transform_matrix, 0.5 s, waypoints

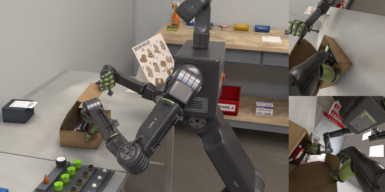R 480 -58 1053, 38 92 -1, -91 38 17, 39, tips 14 20 124, 22 74 126, 4 74 125, -13 75 122, -28 77 109. L 444 140 901, 39 1 -92, -1 100 1, 4, tips 15 -36 124, 20 -55 125, 3 -55 124, -13 -53 121, -27 -52 109. Base. Camera -168 1599 1704, 23 -90 -36, -97 -25 1
right matrix: -0.162 -0.910 0.381 0.480 0.055 0.377 0.925 -0.058 -0.985 0.171 -0.012 1.053; gripper: 0.039; thumb: 0.014 0.020 0.124; index: 0.022 0.074 0.126; middle: 0.004 0.074 0.125; ring: -0.013 0.075 0.122; little: -0.028 0.077 0.109
left matrix: -0.921 -0.007 0.389 0.444 -0.003 1.000 0.012 0.140 -0.389 0.010 -0.921 0.901; gripper: 0.004; thumb: 0.015 -0.036 0.124; index: 0.020 -0.055 0.125; middle: 0.003 -0.055 0.124; ring: -0.013 -0.053 0.121; little: -0.027 -0.052 0.109
base: 0.000 0.000 0.000

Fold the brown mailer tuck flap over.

right matrix: -0.127 -0.931 0.343 0.481 0.046 0.340 0.939 -0.055 -0.991 0.135 0.000 1.046; gripper: 0.042; thumb: 0.012 0.018 0.124; index: 0.023 0.075 0.125; middle: 0.004 0.073 0.125
left matrix: -0.924 -0.005 0.383 0.444 0.000 1.000 0.013 0.141 -0.383 0.012 -0.924 0.893; gripper: 0.000; thumb: 0.015 -0.061 0.113; index: 0.020 -0.042 0.119; middle: 0.004 -0.049 0.122; ring: -0.012 -0.049 0.120
